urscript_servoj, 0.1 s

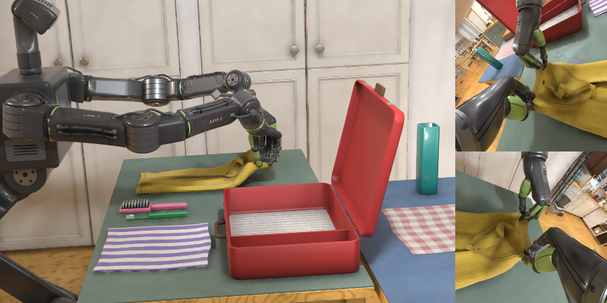R joints 83 17 -75 50 95 -60 -27, 658 -57 76, 0 6 -100, 58 81 5, 0, tips 15 37 125, 21 51 126, 8 52 126, -13 47 122, -28 48 110. L joints 79 17 -65 50 87 -65 -29, 660 69 79, 0 -6 -100, -58 82 -5, 0, tips 10 -48 120, 23 -54 126, 3 -58 127, -12 -48 122, -27 -50 109. Torso joints 279. Base. Camera 514 -2010 672, 2 96 -28, 100 -4 -5
servoj([1.4481, 0.3040, -1.3072, 0.8708, 1.6666, -1.0469, -0.4789]) # right
rq_move(255) # right
set_thumb([0.015, 0.037, 0.125]) # right
set_index([0.021, 0.051, 0.126]) # right
set_middle([0.008, 0.052, 0.126]) # right
set_ring([-0.013, 0.047, 0.122]) # right
set_little([-0.028, 0.048, 0.110]) # right
servoj([1.3833, 0.3022, -1.1277, 0.8741, 1.5242, -1.1303, -0.4997]) # left
rq_move(255) # left
set_thumb([0.010, -0.048, 0.120]) # left
set_index([0.023, -0.054, 0.126]) # left
set_middle([0.003, -0.058, 0.127]) # left
set_ring([-0.012, -0.048, 0.122]) # left
set_little([-0.027, -0.050, 0.109]) # left
set_torso([0.279])
set_base([0.000, 0.000, 0.0000])

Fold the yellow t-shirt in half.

servoj([1.4655, 0.3407, -1.3050, 0.9543, 1.6575, -1.0674, -0.4257]) # right
set_thumb([0.020, 0.077, 0.104]) # right
set_index([0.019, 0.028, 0.115]) # right
set_middle([0.005, 0.041, 0.120]) # right
servoj([1.3917, 0.3439, -1.1248, 0.9706, 1.5151, -1.1545, -0.4319]) # left
set_thumb([0.019, -0.074, 0.106]) # left
set_index([0.020, -0.034, 0.116]) # left
set_middle([0.004, -0.043, 0.120]) # left
set_ring([-0.012, -0.049, 0.122]) # left
set_little([-0.027, -0.051, 0.109]) # left
set_base([0.000, 0.000, 0.0001])
